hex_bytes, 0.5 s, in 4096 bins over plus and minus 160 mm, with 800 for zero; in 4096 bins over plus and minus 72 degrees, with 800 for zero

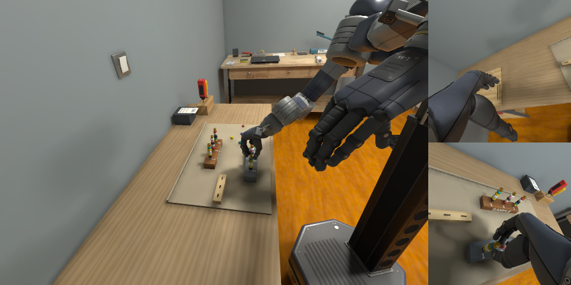R 103 479 631, 0 100 0, -68 0 73, 16, tips 15 31 124, 24 63 126, 6 62 125, -10 40 64, -22 40 56. L 188 195 259, 0 100 0, 99 0 15, 96, tips 15 12 123, 21 -106 124, 4 -106 125, -13 -107 122, -28 -104 102. Base. Camera 1402, -4 55 84, 100 8 0

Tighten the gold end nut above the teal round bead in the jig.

7EE80E80A8057FD24CD3F8008008008008008008008008008017FF80C8017F98138058027FE800800800000800800800800800800800800800800800800800800800800800800
